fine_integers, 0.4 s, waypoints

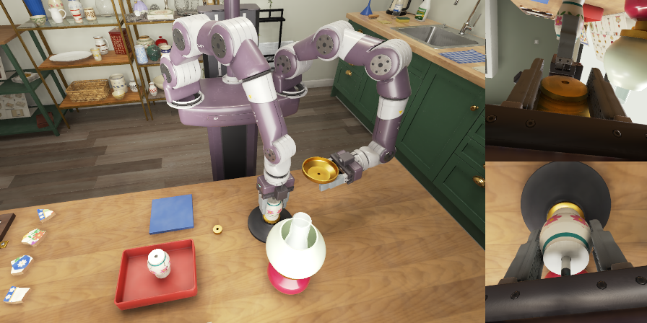R 427 41 895, 0 0 -100, -17 99 0, 57. L 403 183 961, 16 -96 -21, 99 16 0, 55. Base. Camera 901 -139 1525, -73 13 -67, 18 98 0
42685,4071,89539,-2708,31295,29,5685,40257,18280,96087,12332,14481,-9863,5481,0,0,0

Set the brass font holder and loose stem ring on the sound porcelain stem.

42682,4075,89645,-2815,31382,-34,8129,40232,18279,96159,12205,14471,-9859,5100,-24,-28,-1
